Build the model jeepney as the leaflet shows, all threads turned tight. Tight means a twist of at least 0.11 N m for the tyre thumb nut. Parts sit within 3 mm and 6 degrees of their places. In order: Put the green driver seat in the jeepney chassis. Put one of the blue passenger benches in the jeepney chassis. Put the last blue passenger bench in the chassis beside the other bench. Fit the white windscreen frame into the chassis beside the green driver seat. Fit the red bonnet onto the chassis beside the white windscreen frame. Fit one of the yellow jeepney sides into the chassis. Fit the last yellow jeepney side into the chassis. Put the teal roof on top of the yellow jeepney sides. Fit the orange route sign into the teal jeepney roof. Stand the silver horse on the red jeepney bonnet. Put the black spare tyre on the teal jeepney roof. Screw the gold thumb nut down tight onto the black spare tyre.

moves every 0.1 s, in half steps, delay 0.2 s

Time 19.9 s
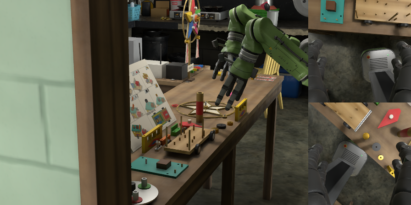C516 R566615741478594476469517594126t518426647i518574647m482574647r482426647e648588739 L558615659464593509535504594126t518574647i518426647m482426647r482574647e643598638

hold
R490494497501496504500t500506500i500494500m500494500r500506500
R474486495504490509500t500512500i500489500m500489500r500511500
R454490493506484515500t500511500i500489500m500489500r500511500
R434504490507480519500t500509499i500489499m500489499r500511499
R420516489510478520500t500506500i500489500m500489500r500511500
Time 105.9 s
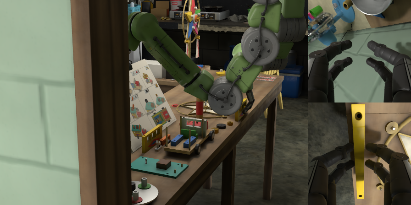C516 R590662789500600500408500540017t519484647i518517647m482516647r482484647e605589714 L444591610430571509541550423027t518521646i518478647m482478647r482521647e548594597

Rt500505500i500495500m500497500r500506500
Rt500502499i500498499m500496498r500503498
Rt500510495i500485493m500483492r500516492
Rt500519490i500472485m500470484r500528484
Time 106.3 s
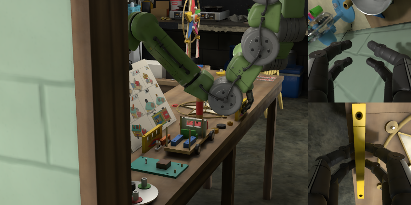C516 R590662789499600500408499540010t519488647i518514648m482514648r482488648e605589714 L444590610430571509541550423027t518521646i518478647m482478647r482521647e548594596

Rt500524486i500465479m500464478r500535478
Rt500523487i500466480r500534479
R502488499i500467480
R502476499
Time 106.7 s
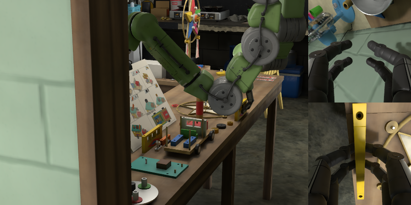C516 R590662790499600500408499540007t519489646i518512646m482512647r482489646e605589714 L444591610430571509541550423027t518521646i518478647m482478647r482521647e548594597

R501458497
R501446497
R501450497
R502462499
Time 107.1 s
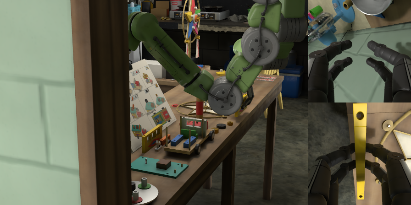C516 R590656790499600500408499540007t519490646i518512646m482512647r482489646e605589714 L444590610430571509541550423027t518521646i518478647m482478647r482521647e548594596

R502478499
hold
hold
hold
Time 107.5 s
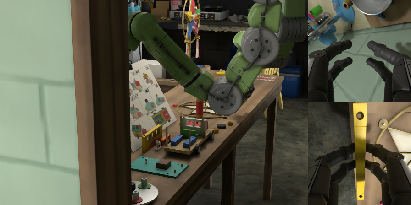C516 R590649790499600500408499540007t519490646i518512646m482512647r482489646e605587714 L444591610430571509541550423027t518521646i518478647m482478647r482521647e548594597

R485484488506500501500
R468470476511500502500
R455458467517498504500
R445448462522498508500
R437440457522500512500
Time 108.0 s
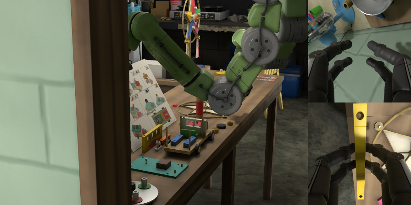C516 R587646788499600504408497540007t519490646i518512646m482512647r482489646e605588710 L444590611430571508541550423027t518521646i518478647m482478647r482521647e548594597

R435438454523498514500
R430440455522498516500
R427444454522498519500e515508450
R424450452519496521500e515510457 Le496502500
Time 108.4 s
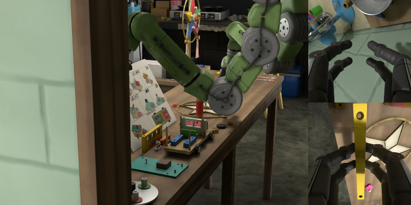C516 R573634779491597521409484537006t519490646i518512646m482512647r482489646e606589696 L444591610430571509541550423027t518521646i518478647m482478647r482521647e548594597

R421456448514496522500
R419466445510496522500
R419476440505494523500
R422486434501494521500
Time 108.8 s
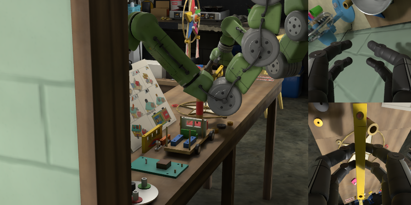C516 R553621767475590536412463531006t519490646i518512646m482512647r482489646e611590684 L444590610430571509541550423027t518521646i518478647m482478647r482521647e547595597

R426496426495494518500
R434506419490496514500
R443514411487496509500
R452518407484494505500
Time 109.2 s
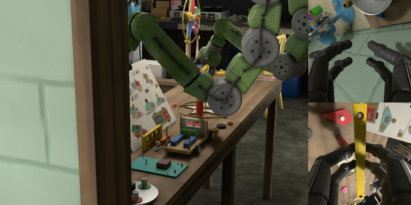C516 R536619752462586534417452528006t519490646i518512646m482512647r482489646e614590681 L444591610430571509541550423027t518521646i518478647m482478647r482521647e547595597

R460522405479496501500
R465524401478496495500
R468524402478496492500
R469522401480498487500
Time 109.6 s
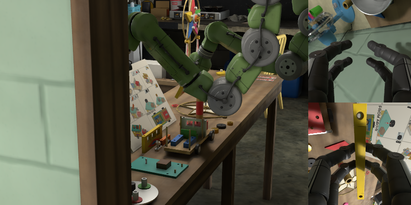C516 R526622734459588525418452532006t519490646i518512646m482512647r482489646e616590681 L444591610430571509541550423027t518521646i518478647m482478647r482521647e547595597

R470522402481498481500
R472520404481498479500e448494515
R474520408484498475500e438492511
R476518418487500473500e432488506
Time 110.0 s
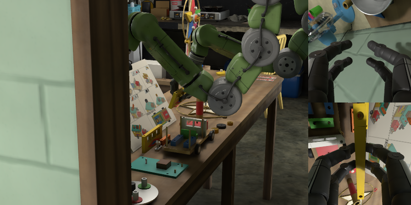C516 R519627712467594511413465536006t519490646i518512646m482512647r482489646e611588684 L444591610430571509541550423027t518521646i518478647m482478647r482521647e547595597

R479516435492500472500
R487516454494500475500
R493514471496500479500
R497506488
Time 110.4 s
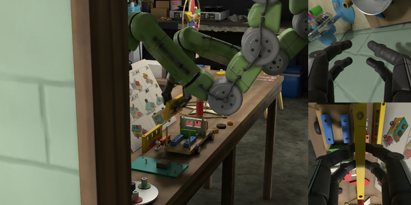C516 R513632692489599502408489538006t519490646i518512646m482512647r482489646e595585685 L444591610430571509541550423027t518521646i518478647m482478647r482521647e548594596

R501500497498500497500
hold
hold
hold
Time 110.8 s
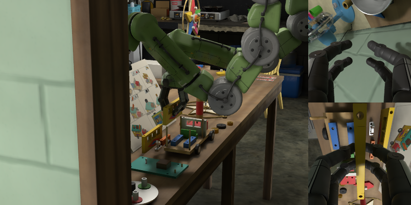C516 R513634690496600501408496539006t519490646i518512646m482512647r482489646e591584685 L444591610430571509541550423027t518521646i518478647m482478647r482521647e548594596

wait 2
R503500501
hold
R503500501
hold
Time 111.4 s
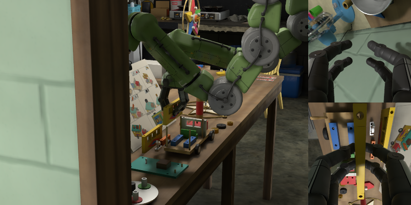C516 R513634690496600501408496539006t519490646i518512646m482512647r482489646e591584685 L444591610430571509541550423027t518521646i518478647m482478647r482521647e548594596

hold
R504502502500500496500
R507504503500500493500
R504508502500500496500
R502512499
R502522499
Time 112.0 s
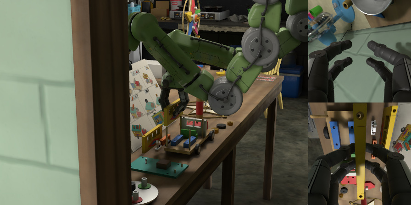C516 R513635690500600501408499539006t519490646i518512646m482512647r482489646e590583685 L444591610430571509541550423027t518521646i518478647m482478647r482521647e548594596

R503532501
R503538501
R503540501
R502538499
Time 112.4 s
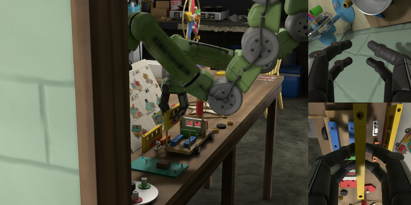C516 R513640690500600500408500539006t519490646i518512646m482512647r482489646e590585685 L444591610430571509541550423027t518521646i518478647m482478647r482521647e548594596

R502538499
R503538501
R503536501
R503524501
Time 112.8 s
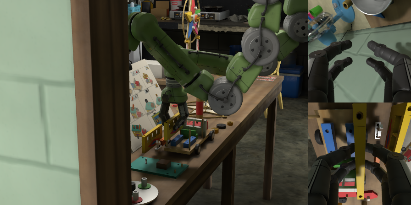C516 R513649690500600500408500539006t519490646i518512646m482511646r482489646e590587685 L444591610430571509541550423027t518521646i518478647m482478647r482521647e548594596

R502512499
hold
hold
R503500501t500517491i500474486m500473485r500526486
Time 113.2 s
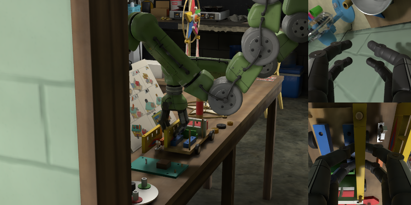C516 R513655690500600500408500539006t519490646i518512646m482511646r482489646e591588685 L444591610430571509541550423027t518521646i518478647m482478647r482521647e548594596

R503500501500498500500t500506497i500490496m500490496r500510496
Rt500499500i500501500m500501500r500499500
R503500501500500500500t500499500i500501500r500499500
R503500501500502500500t500499500i500502500m500502500r500499500
Rt500498500i500502500m500502500r500499500
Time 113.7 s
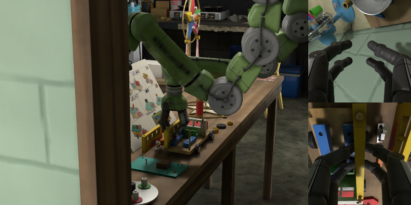C516 R513654690500600500407500538009t519488646i518513646m482512647r482488647e591588685 L444591610430571509541550423027t518521646i518478647m482478647r482521647e548594596

Rt500494500i500505500m500506500r500494500
R503496501t500491500i500507500m500508500r500491500
R503484501t500494500m500506500r500490500
R502468499t500497500i500503500r500495500
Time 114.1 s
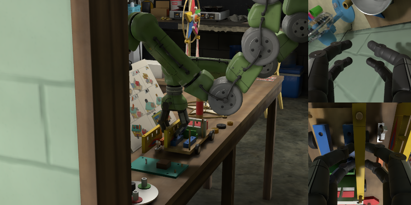C516 R513655690500600500408500539015t519485646i518516646m482516647r482486647e591588685 L444591610430571509541550423027t518521646i518478647m482478647r482521647e548594596

R500450500i500501500r500499500
R499438503
R485438514
R466448529
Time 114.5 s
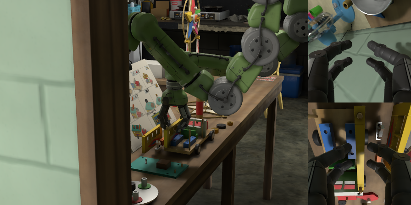C516 R513648690499600500408499539026t519479646i518521646m482521647r482477647e591587685 L444591610430571509541550423027t518521646i518478647m482478647r482521647e548594596

R448476545
R439508553500502500500
R447528546
R461538535
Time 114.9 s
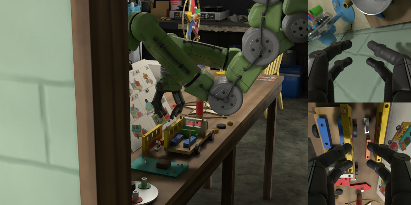C516 R507638696500600500408500539026t519479646i518521646m482521647r482478647e583582687 L444590610430571509541550423027t518521646i518478647m482478647r482521647e548594596

R480538520501502502500
R494532509
R501518502
hold
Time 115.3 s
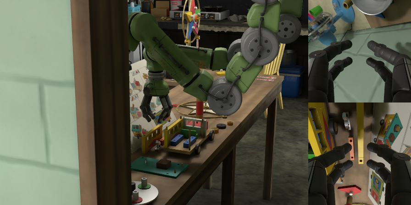C516 R497646704500600500408500540026t519479646i518521646m482521647r482478647e573582691 L444591610430571509541550423027t518521646i518478647m482478647r482521647e548594596

hold
hold
R501522502t500502500i500498500m500496499r500503500
R501544502t500504500i500495500m500494499r500505500
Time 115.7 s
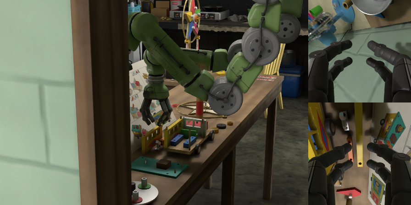C516 R497648704500600500409500540026t519479646i518521646m482521647r482478647e573582691 L444591610430571509541550423027t518521646i518478647m482478647r482521647e548594596

R503550501m500494500r500505500
R503548501t500504500i500495500m500495500r500505500
R503536501t500504500i500495500m500496500r500505500
R503522501t500504500i500495500m500495500r500505500
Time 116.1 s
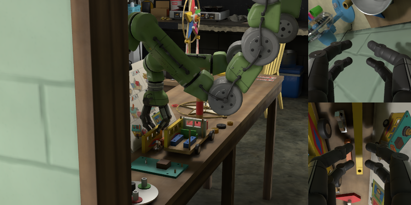C516 R497657704500600500408500540019t519483646i518517646m482516647r482483647e572584691 L444591610430571509541550423027t518521646i518478647m482478647r482521647e548594596

R503510501t500504500i500495500m500495500r500505500
Rt500504500i500495500m500498500r500502500
Rt500504498i500494497m500493497r500507497
Rt500513494i500480490m500480490r500521490
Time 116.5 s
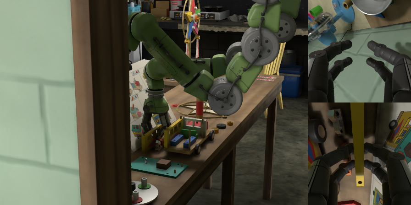C516 R497662704500600500408500540011t519486646i518513647m482513647r482486647e572584691 L444591610430571509541550423027t518521646i518478647m482478647r482521647e548594596

R502500499499500498500t500521489i500469482m500469482r500532482
R500496500t500523488i500467480m500467480r500534480
R503488501e501504502
R504476500e504504500
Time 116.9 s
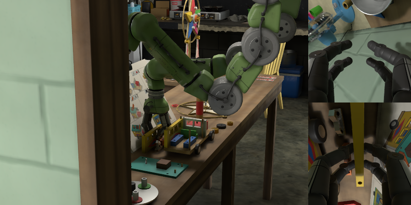C516 R497662704500600500408500540007t519488646i518511646m482511646r482488646e571584691 L444591610430571509541550423027t518521646i518478647m482478647r482521647e548594596

R503458501e504496500
R500442500e503490501
R503448501
R502460499
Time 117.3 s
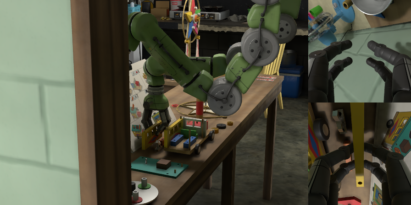C516 R497655704500600500408500540007t519488646i518511646m482511646r482489646e573584691 L444590610430571509541550423027t518521646i518478647m482478647r482521647e548594596

R502478499
hold
hold
hold
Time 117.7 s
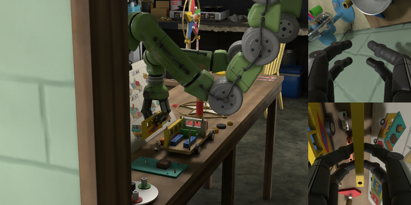C516 R497648704500600500408500540007t519488646i518511646m482511646r482489646e573583691 L444591610430571509541550423027t518521646i518478647m482478647r482521647e548594596

R504478500
R509454499
R517436494
R531426489
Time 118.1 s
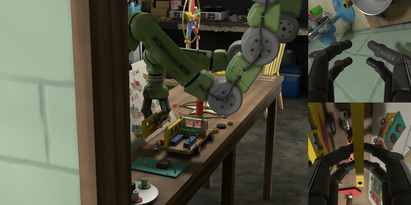C516 R497645704500600500408500540007t519488646i518511646m482511646r482489646e574582691 L444591610430571509541550423027t518521646i518478647m482478647r482521647e548594596

R552426481500500500500
R571432473
R586448468
R594464465
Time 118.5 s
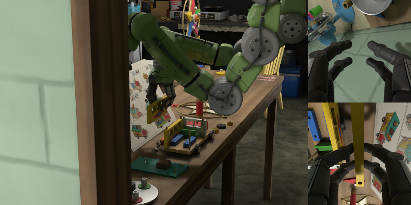C516 R503631702499600500408499540007t519488646i518511646m482511646r482489646e579580689 L444591610430571509541550423027t518521646i518478647m482478647r482521647e548594596

R597484466499500498500
R594504465e588508486
R580526470e577518491 Le496500500
R560540478
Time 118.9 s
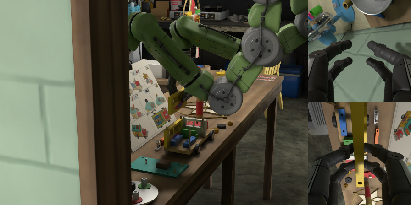C516 R526623694499600500408499540007t519489646i518511646m482511646r482489646e603580685 L444591610430571509541550423027t518521646i518478647m482478647r482521647e548595596

R536544486
R517538494
R508522497
hold
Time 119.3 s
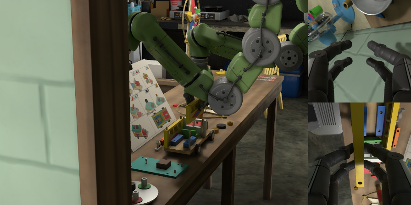C516 R536631689499600500408499540007t519489646i518511646m482511646r482489646e612583684 L444591610430571509541550423027t518521646i518478647m482478647r482521647e548594597

hold
R503498501
hold
hold
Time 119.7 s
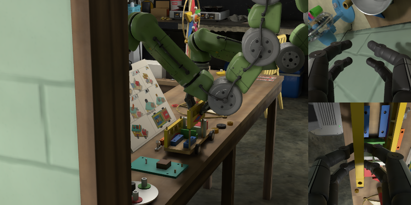C516 R537633689500600500408500540007t519489646i518511646m482511646r482489646e613584684 L444591610430571509541550423027t518521646i518478647m482478647r482521647e548594597

R501502502
R501506502
R503510501
R502514499
R502524499
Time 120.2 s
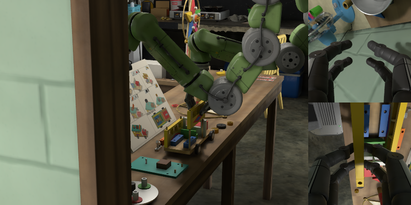C516 R537634690500600500408500540007t519489646i518511646m482511646r482489646e613584684 L444591610430571509541550423027t518521646i518478647m482478647r482521647e548594597

R503534501500498500500
R503538501
R503538501
R502538499
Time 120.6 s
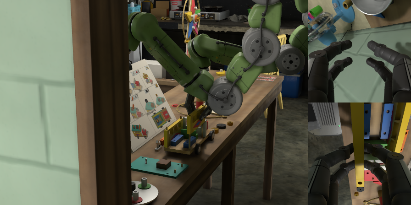C516 R537639689500600500408500540007t519489646i518511646m482511646r482489646e613586684 L444591610430571509541550423027t518521646i518478647m482478647r482521647e548594597

R502538499
R503538501
R503536501
R502524499
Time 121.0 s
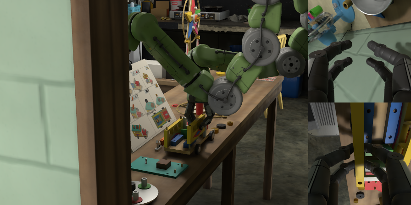C516 R537648689500600500408500540007t519489646i518511646m482511646r482489646e613588684 L444591610430571509541550423027t518521646i518478647m482478647r482521647e548594597

R502510499
R503504501
hold
hold
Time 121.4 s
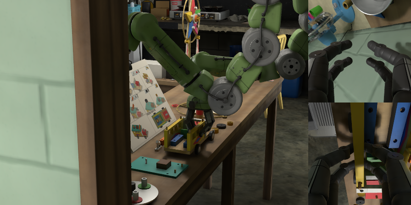C516 R537654689500600500408500539007t519489646i518511646m482511646r482489646e614589684 L444591610430571509541550423027t518521646i518478647m482478647r482521647e548594597

Rt500512495i500483492m500482492r500518492
Rt500499500i500499500m500499500r500501500
Ri500501500m500501500r500499500
Rt500499500i500501500m500501500r500499500
Rt500499500i500502500m500502500r500499500
Rt500498500i500502500m500502500r500498500
Rt500490500i500510500m500510500r500490500
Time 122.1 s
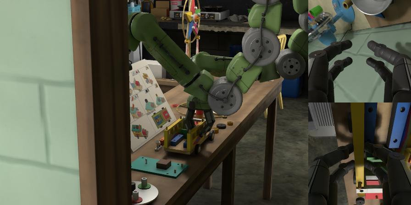C516 R537654690500600500408500539012t519486646i518514646m482514646r482486647e614590684 L444591610430571509541550423027t518521646i518478647m482478647r482521647e548594597

R502496499t500485500i500515500m500515500r500485500
R502480499t500482500i500518500m500518500r500482500
R502464499t500484500i500517500m500517500r500483500
R503444501t500490500
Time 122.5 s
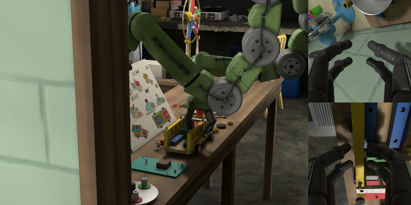C516 R537653689500600500408500539033t519475646i518524647m482524647r482476647e614589684 L444591610430571509541550423027t518521646i518478647m482478647r482521647e548594597

R503430501501500502500
R502434496500494507500
R505448490501484516500
R510458472502474525500e552506500 Le500498500
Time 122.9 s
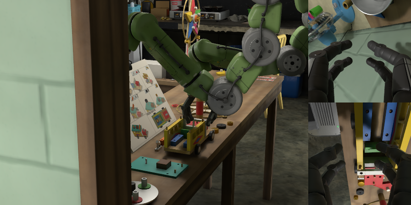C516 R537641689498600500408498539059t519462646i518537646m482537647r482463647e614586684 L444591610430571509541550423027t518521646i518478647m482478647r482521647e548594597

R513464454503468531500
R509472437502462537500
R505480423501456538500
R494490416499452536500
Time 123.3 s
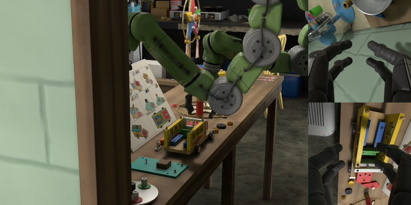C516 R538632682478598500404478519060t519462646i518538646m482538646r482462647e625586684 L444591610430571509541550423027t518521646i518478647m482478647r482521647e548594596

R479498411499450532500
R461508411504450524500
R448518415509448518500
R432528425516446506500
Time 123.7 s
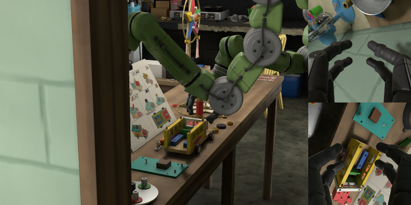C516 R534630663456589488412455484060t519462646i518538646m482538646r482462647e635587690 L444590610430571509541550423027t518521646i518478647m482478647r482521647e548594597

R424536437523448495500
R421542451526450485500
R426546462527452480500
R437550476526456474500
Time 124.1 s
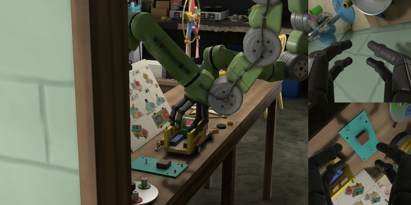C516 R517638646464592485429462441060t519462646i518538646m482538646r482462647e611592684 L444591610430571509541550423027t518521646i518478647m482478647r482521647e548594597

R448552486524460470500
R464550492520466473500
R479546497515472476500
R490538499510478479500
